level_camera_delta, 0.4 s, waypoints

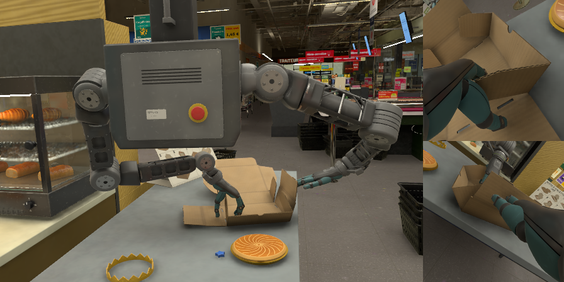R 387 464 1290, -24 97 5, -94 -25 22, 29, tips 56 104 74, 27 145 93, 5 151 106, -17 145 97. L 42 502 1260, -13 99 -1, -99 -13 -10, 58, tips 15 -10 124, 21 -83 125, 4 -83 125, -13 -83 122. Base. Camera 1344, -1 17 99, 100 4 0

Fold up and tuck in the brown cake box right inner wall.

R448491501502500512502t500500499i500499503m500504495r500500500 L497506500500500502504t500501500i500493500m499499501r500500500 B500500500
